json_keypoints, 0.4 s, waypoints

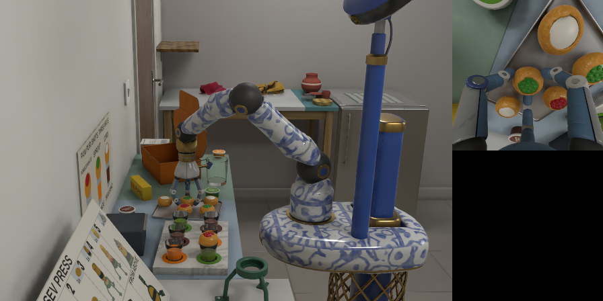R 472 -143 27, 0 1 -100, 0 100 1, 49, tips 0 -31 147, 28 17 147, -28 16 147. Base. Camera 418 1578 747, -5 -95 -30, -100 4 1
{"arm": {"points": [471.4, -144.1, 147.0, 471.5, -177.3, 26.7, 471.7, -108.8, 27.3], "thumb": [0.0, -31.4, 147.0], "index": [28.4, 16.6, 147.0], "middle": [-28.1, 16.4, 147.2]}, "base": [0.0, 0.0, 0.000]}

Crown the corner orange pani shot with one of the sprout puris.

{"arm": {"points": [471.5, -142.6, 167.8, 471.7, -167.8, 47.6, 471.8, -115.3, 48.1], "thumb": [0.0, -29.5, 145.8], "index": [25.2, 14.8, 145.9], "middle": [-24.4, 14.3, 146.0]}}
